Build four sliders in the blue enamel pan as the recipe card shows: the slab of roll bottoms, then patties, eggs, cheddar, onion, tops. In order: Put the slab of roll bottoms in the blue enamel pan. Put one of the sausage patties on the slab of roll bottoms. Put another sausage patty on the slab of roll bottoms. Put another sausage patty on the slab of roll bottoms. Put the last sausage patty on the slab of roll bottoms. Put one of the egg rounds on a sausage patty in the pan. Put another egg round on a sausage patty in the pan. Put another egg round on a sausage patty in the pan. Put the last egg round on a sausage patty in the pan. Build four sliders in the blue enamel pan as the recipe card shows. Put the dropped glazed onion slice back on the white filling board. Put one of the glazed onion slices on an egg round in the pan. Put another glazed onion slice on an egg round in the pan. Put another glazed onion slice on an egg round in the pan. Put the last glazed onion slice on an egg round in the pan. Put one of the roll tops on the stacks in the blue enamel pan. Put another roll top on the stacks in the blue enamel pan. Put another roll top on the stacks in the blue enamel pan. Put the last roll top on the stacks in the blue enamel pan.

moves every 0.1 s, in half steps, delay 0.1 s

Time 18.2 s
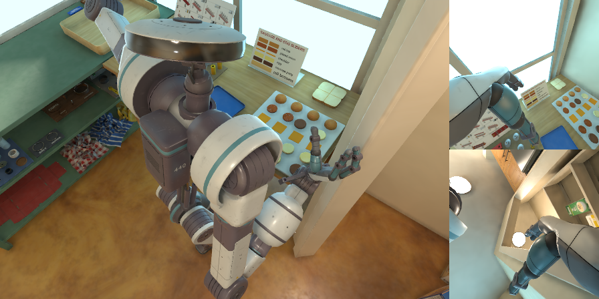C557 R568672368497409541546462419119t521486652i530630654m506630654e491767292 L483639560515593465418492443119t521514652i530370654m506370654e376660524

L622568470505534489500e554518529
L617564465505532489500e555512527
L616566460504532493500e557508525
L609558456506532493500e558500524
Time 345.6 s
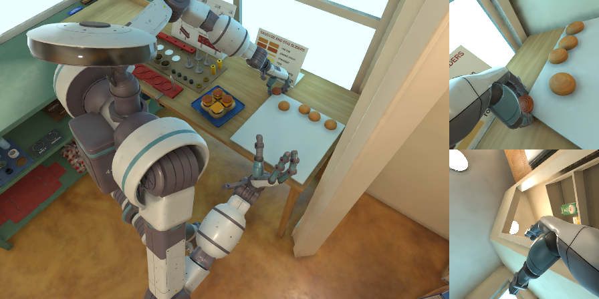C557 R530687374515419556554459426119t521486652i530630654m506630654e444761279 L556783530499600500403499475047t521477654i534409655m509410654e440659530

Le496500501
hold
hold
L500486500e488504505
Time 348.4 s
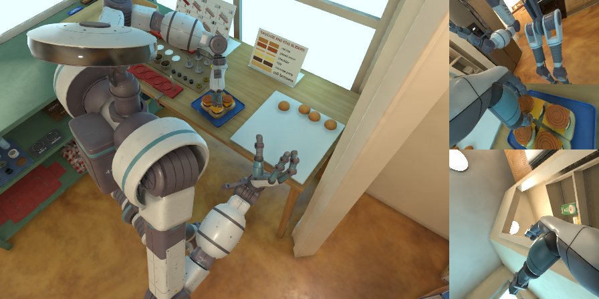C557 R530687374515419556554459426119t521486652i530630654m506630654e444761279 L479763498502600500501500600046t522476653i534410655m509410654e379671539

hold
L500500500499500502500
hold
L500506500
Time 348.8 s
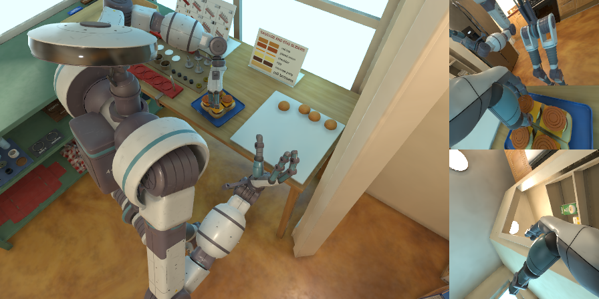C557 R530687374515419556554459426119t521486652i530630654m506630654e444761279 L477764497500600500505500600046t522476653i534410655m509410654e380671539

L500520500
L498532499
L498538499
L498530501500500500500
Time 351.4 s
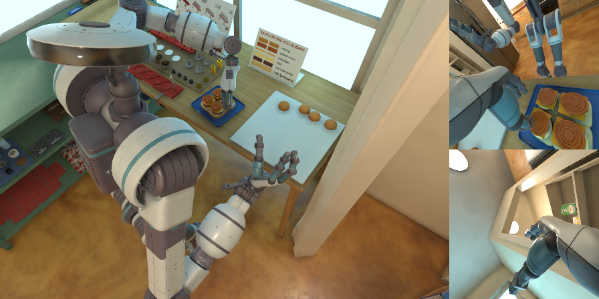C557 R530687374515419556554459426119t521486652i530630654m506630654e444761279 L495764498500600499506501600061t521483653i534401655m509401654e398674539

L604500507t500502500i500498500m500498500e600510483
L604500507e599510478
L606500507e598510474
L606502507502502499500e599512468
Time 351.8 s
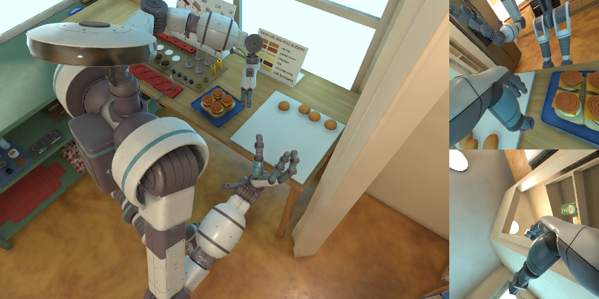C557 R530687374515419556554459426119t521486652i530630654m506630654e444761279 L518764500499600499507501600065t521485653i534399655m509399654e419676536

L604502507e599512462
L604500505t500501500i500499500m500499500e601510456
L604500507e603508448
L602504506502502499500e603512440
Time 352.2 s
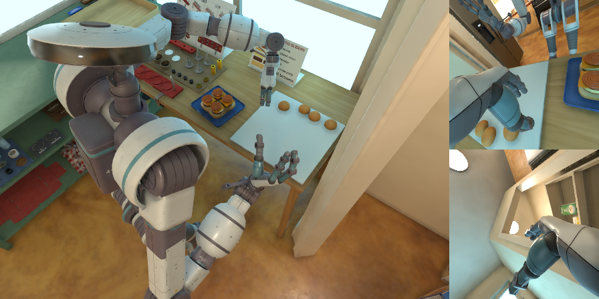C557 R530687374515419556554459426119t521486652i530630654m506630654e444761279 L540764501499600499508501600066t521485653i534399655m509399654e441679528

L593514508e595516436
L575530505e585522438
L545538503502500499500e553522456
L516534502
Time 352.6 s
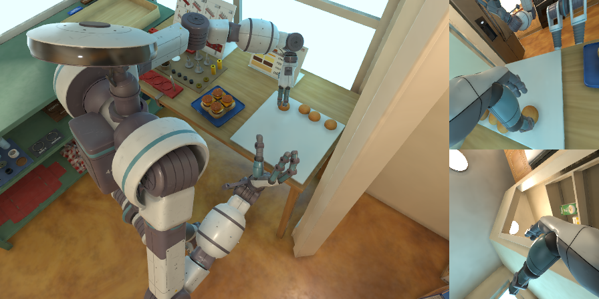C557 R530687374515419556554459426119t521486652i530630654m506630654e444761279 L561768502499600499509502600067t521486653i534398655m509398654e465684512

L499522504
hold
hold
hold
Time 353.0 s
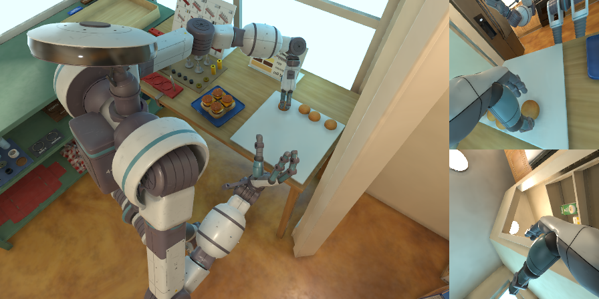C557 R530687374515419556554459426119t521486652i530630654m506630654e444761279 L562772503500600500509500600067t521486653i534398655m509398654e465685511

hold
hold
L502508501
L502520501
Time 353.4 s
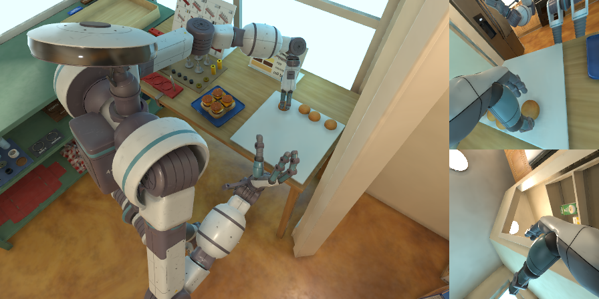C557 R530687374515419556554459426119t521486652i530630654m506630654e444761279 L562772503500600500509500600067t521486653i534398655m509398654e465685511

L502530499
L502532501
L502528501502500499500
L499522502
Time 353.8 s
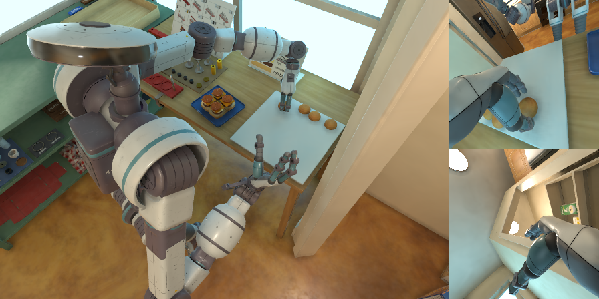C557 R530687374515419556554459426119t521486652i530630654m506630654e444761279 L562777503500600499509501600067t521486653i534398655m509398654e467689509

L498512499502500501500
hold
hold
hold
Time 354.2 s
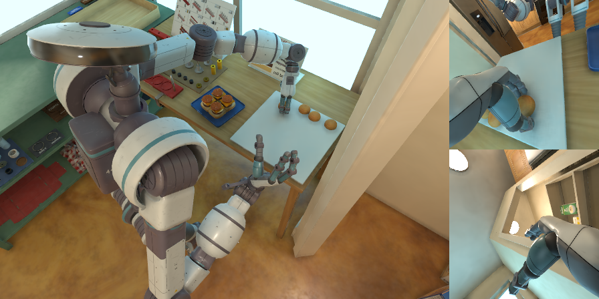C557 R530687374515419556554459426119t521486652i530630654m506630654e444761279 L562780503500600501509499600067t521486653i534398655m509398654e467690508

Lt500498500i500502500m500502500
Lt500494500i500505500m500505500
Lt500491500i500509500m500508500
Lt500489500i500510500m500510500
Lt500499500i499501500m500501500
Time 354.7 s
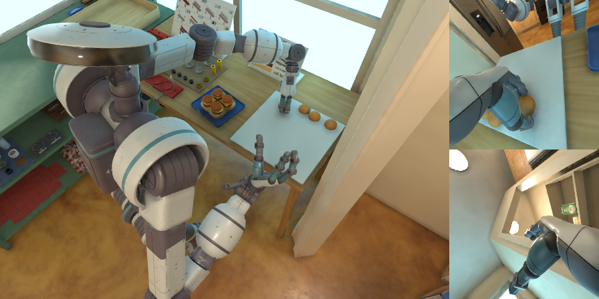C557 R530687374515419556554459426119t521486652i530630654m506630654e444761279 L562780503500600501509499600058t521481653i534403655m509402654e467690508

Lt500499500i499501500m500501500
Lt500499500i500501500m500501500
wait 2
Lt500497500i500502500m500502500
hold
Lm500502500
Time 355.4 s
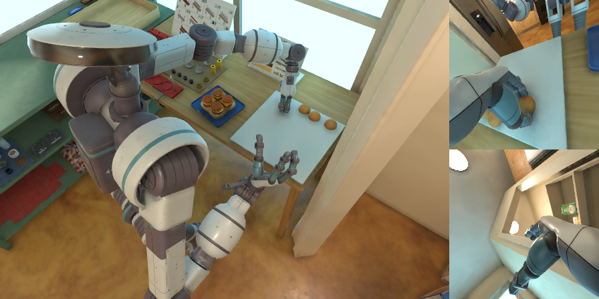C557 R530687374515419556554459426119t521486652i530630654m506630654e444761279 L562780503500600501509499600046t521475653i534409655m509408655e467690508

L500488500t500497500i500502500m500502500
L500472500
L496450501e486466523
L486436505i500502500m500502500e474456535
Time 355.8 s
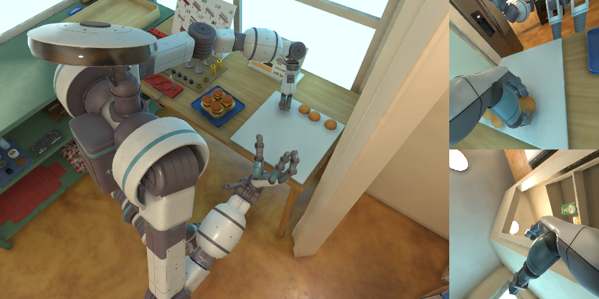C557 R530687374515419556554459426119t521486652i530630654m506630654e444761279 L562776503500600501509499600043t521474653i534411655m509409655e466689509

L462432511e447456552
L432442515e421462564
L407464523498498499500e401472569
L394482526m500501500e392482565
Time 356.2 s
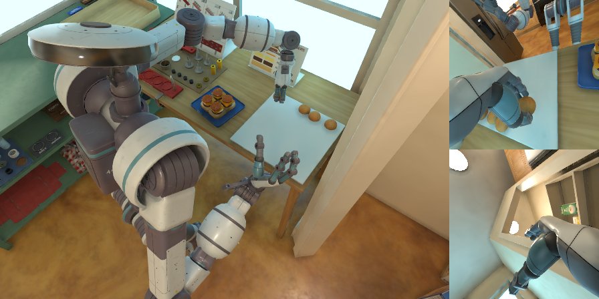C557 R530687374515419556554459426119t521486652i530630654m506630654e444761278 L552763505500600502509498600042t521474654i534412655m509411655e456680520

L388496526e390490558
L388496524e392490550
L388496524498498501500e392490542
L388496526m500501500e392490534
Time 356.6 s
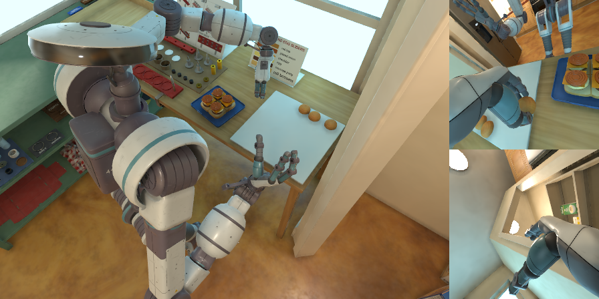C557 R530687374515419556554459426119t521486652i530630654m506630654e444761278 L529762510501600502508498600042t521474654i534412655m509411655e432676532

L388494526e393488528
L388496526t500498500i500501500e395488522
L388498526498498501500e395490516
L390496527e396490512
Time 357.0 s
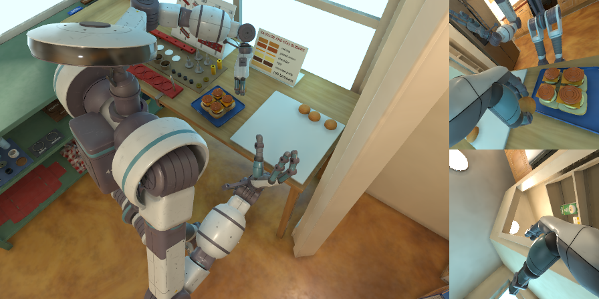C557 R530687374515419556554459426119t521486652i530630654m506630654e444761278 L505761515501600501507499600041t521473654i534412655m509411655e408673538

L394496524i500502499m500502499e401490507
L401498522497500503500e411492501
L425496517e432492499
L451500512m500501500e455494497
